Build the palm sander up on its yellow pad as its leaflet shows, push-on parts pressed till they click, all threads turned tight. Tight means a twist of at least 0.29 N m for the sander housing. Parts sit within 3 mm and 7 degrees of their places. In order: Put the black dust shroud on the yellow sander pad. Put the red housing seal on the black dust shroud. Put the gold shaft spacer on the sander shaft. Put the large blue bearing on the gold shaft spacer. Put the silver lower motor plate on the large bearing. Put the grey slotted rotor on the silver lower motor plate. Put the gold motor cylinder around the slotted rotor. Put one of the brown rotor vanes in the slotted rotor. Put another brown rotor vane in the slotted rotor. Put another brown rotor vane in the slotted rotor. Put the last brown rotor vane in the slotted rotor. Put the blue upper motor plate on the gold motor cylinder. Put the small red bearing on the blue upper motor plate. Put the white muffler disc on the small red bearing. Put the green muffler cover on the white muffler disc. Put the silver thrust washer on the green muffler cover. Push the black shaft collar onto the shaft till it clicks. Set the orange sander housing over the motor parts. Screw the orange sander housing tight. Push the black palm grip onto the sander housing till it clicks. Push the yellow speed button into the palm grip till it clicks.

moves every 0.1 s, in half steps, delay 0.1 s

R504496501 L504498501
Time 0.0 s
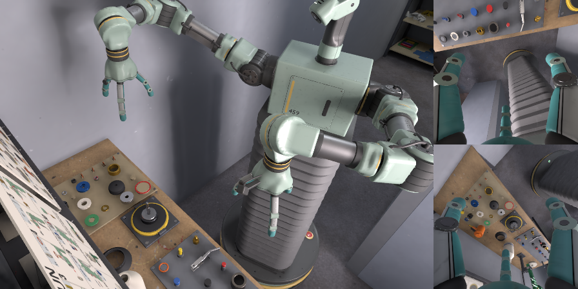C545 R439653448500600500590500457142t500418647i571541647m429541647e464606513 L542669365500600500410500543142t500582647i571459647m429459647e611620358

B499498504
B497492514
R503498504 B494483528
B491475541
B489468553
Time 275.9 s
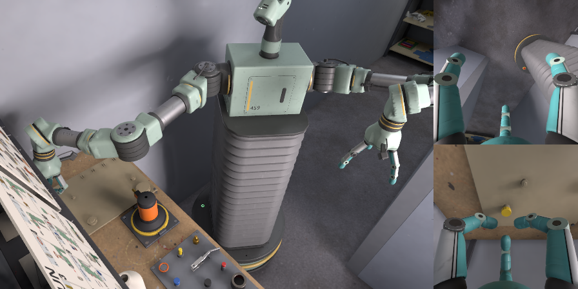C545 R371723411483597484526488404032t500476633i521512633m479512633e450658409 L626673408500600500401500487142t500582647i571459647m429459647e682630447

hold
R502512502
R502526500
R502542500500500498500
R500548500502500498500
R500542502508500490500
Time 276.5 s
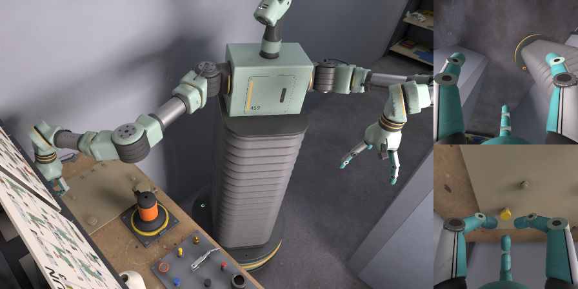C545 R372728410484597484526488404032t500476633i521512633m479512633e449662409 L626673408500600500401500487142t500582647i571459647m429459647e682630447

R500532502513500485500
R500516502512500488500
hold
R502498502504500497500
R502496502t500505500i496498500m504498500
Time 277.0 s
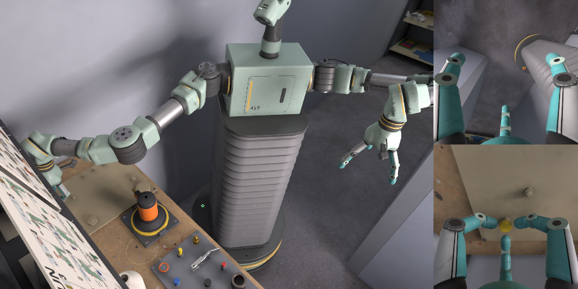C545 R371734410490599490525493403032t500476633i521512633m479512633e446665412 L625673408500600500401500487142t500582647i571459647m429459647e682630447

Rt500513500i489494500m511494500
hold
Rt500500499i498499499m502499499
Rt500500498i498499497m503497496
Rt500501497i496498496m505497495
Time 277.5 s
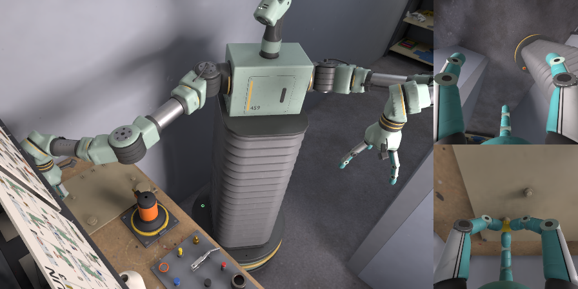C545 R371734411491599491525493403016t500484633i514508633m485509633e446665412 L626673408500600500401500487142t500582647i571459647m429459647e682630447

Rt500504498i495497497m506497497
Rt500503499i497498499m503499499
Rt500502500i498498500m500500501
Ri499498499
hold
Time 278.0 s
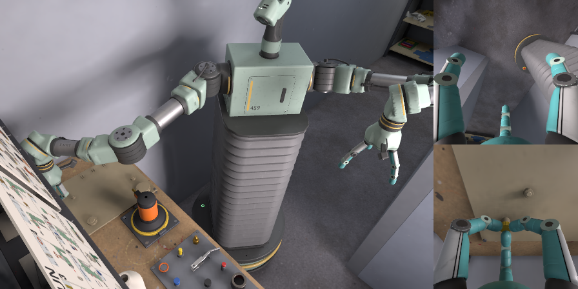C545 R371734411491599491525494403012t500485632i512508632m490506630e446665412 L626673408500600500401500487142t500582647i571459647m429459647e682630447

Rt500503499i497498498m500499500
hold
R502494502495500505500m501499500
R502486502488500510500t500503498i496497498m502499499
R506468501485500515500t500502499m501500500
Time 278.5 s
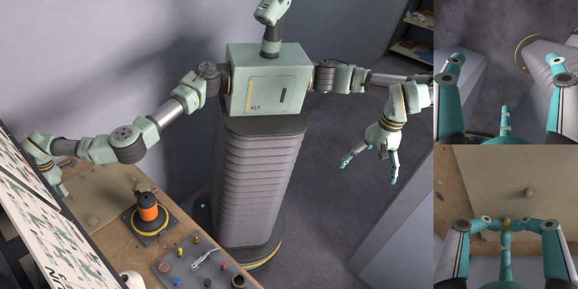C545 R371733411489599490525493404011t500485632i512508632m490505631e447665411 L626673408500600500401500487142t500582647i571459647m429459647e682630447

R511440502i498497499e526456477
R528418499t500502499i498499499e533442471
R558406493500500500500t500502499i498499499m502499499e554430461
R591414485504500497500t500502501i499500502m500500502e578434450 Le497500496
R616430478507500495500t500500501i500500501m500500501e598440447
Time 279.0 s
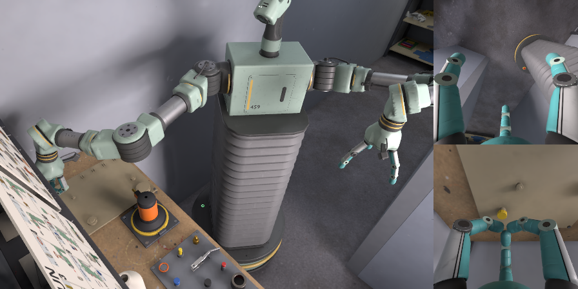C545 R377721409484597484526489404005t500488631i509505630m491505630e456654404 L625673408500600500401500487142t500582647i571459647m429459647e682629447

R630444475507500493500t500502499i498499499m503499499e614452448
R636452474507500493500t500500501i500500501m501500500e618456455
R634456476507500493500i501500501m499500501
R599470483t500500501i500500501m500500501
R557480491503500495500i501500501m499500501
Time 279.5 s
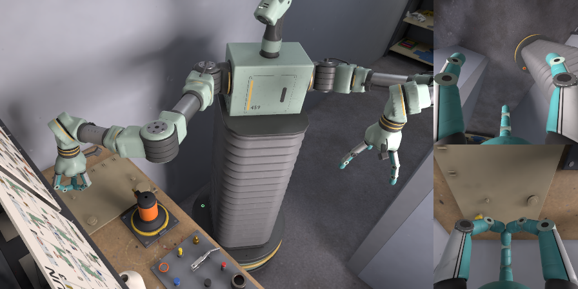C545 R402710404488599488526491404004t500489632i509505632m492505632e479644396 L626673408500600500401500487142t500582647i571459647m429459647e682630447

R520492500
hold
hold
R496484503500500500500
R489474504t500496500i504503500m496503500
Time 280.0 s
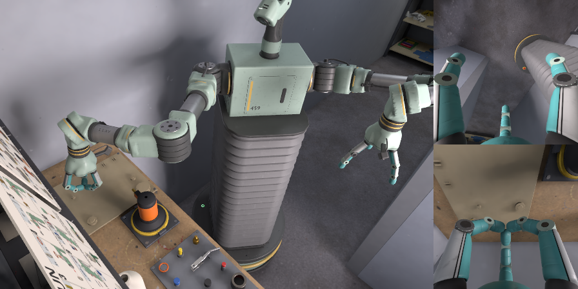C545 R407709404489599489525492404004t500489632i509505632m491505632e481643395 L626673408500600500401500487142t500582647i571459647m429459647e682630447

R461484509498500502500t500487501i511507500m488507501
R428510518497500505500t500487501i511507500
R401538523495500505500t500491500
R385556526493500505500m496502500
R381564527493500505500
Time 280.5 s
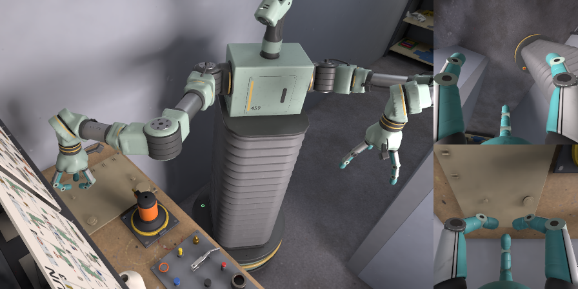C545 R395710406487598488526491404030t500477633i520512632m480511633e468647399 L626673408500600500401500487142t500582647i571459647m429459647e682630447

R385564526493500505500
R405556522495500505500
R424542519495500505500
R450528514497500505500
R469514510
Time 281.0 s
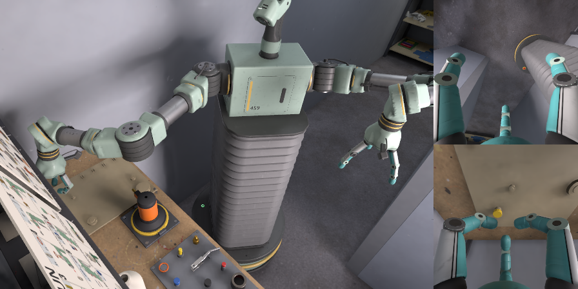C545 R374722410485598484526489404032t500476632i521512633m479512633e451657408 L625673408500600500401500487142t500582647i571459647m429459647e682630447

R485506505
R493502503
hold
hold
hold
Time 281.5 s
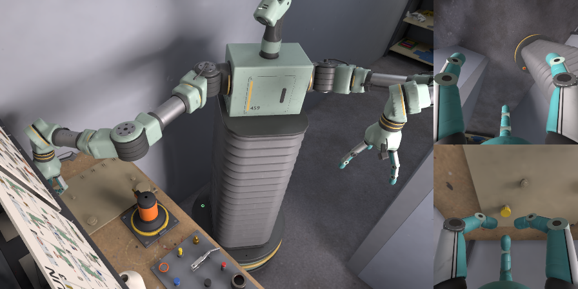C545 R371724410484597484526488404032t500476632i521512633m479512633e449659409 L626673408500600500401500487142t500582647i571459647m429459647e682630447

hold
R503510504
R503526504
R501542504
R501548504504500497500
R500542502508500490500
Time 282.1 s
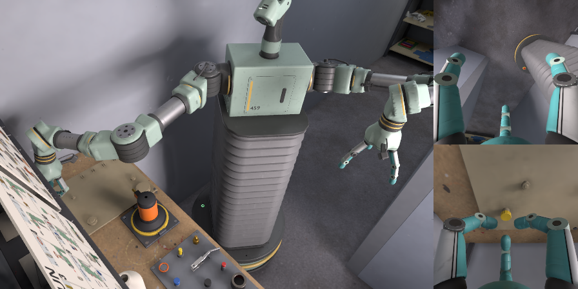C545 R371729411484597484526488404032t500476632i521512633m479512633e449663410 L626673408500600500401500487142t500582647i571459647m429459647e682630447

R500530500515500485500
R500514500514500487500
R500504502509500492500
hold
Rt500505500i497498500m504498500
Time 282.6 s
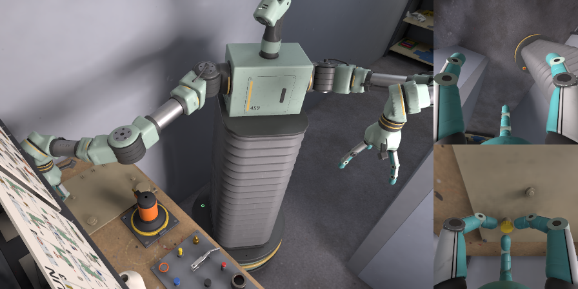C545 R371734410491599491525494403032t500476632i521512633m479512633e445666413 L625673408500600500401500487142t500582647i571459647m429459647e682630447

Rt500513500i490494500m511494500
Ri490494500
Rt500499500i499499499m501499499
Rt500499498i497498497m503498497
Rt500500497i496498495m504498495
